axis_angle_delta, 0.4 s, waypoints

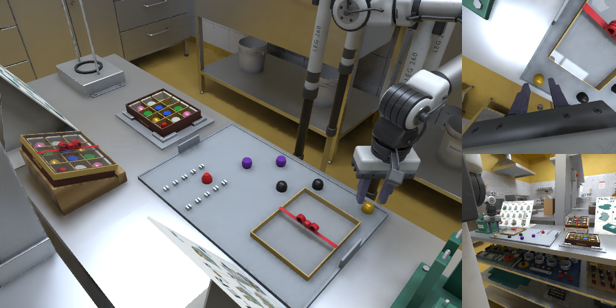R 608 273 50, 0 0 -100, 66 -75 0, 37. Camera 1209 397 604, -59 -50 -63, -66 75 1

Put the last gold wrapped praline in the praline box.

position: -0.1 0.0 -2.0; rotation: 0.21 0.79 0.58 0.4; gripper: 3.3
